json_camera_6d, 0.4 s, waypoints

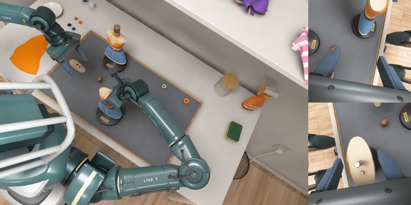R -175 -30 888, -58 3 81, 53 -75 41, 66. L -298 -145 877, 26 58 77, -51 76 -40, 70. Base. Camera 1074, 18 -36 -92
{"right": {"position": [-0.175, -0.030, 0.888], "rotation": [-0.621, -0.665, -0.416, 0.527, -0.746, 0.406], "gripper": 0.066}, "left": {"position": [-0.298, -0.145, 0.877], "rotation": [0.821, 0.285, -0.494, -0.507, 0.762, -0.402], "gripper": 0.070}, "base": [0.000, 0.000, 0.000]}

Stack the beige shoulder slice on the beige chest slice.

{"right": {"position": [-0.067, 0.016, 0.856], "rotation": [-0.622, -0.662, -0.419, 0.525, -0.749, 0.405], "gripper": 0.066}, "left": {"position": [-0.345, -0.186, 1.003], "rotation": [0.791, 0.325, -0.518, -0.560, 0.727, -0.399], "gripper": 0.060}, "base": [0.000, 0.000, 0.000]}
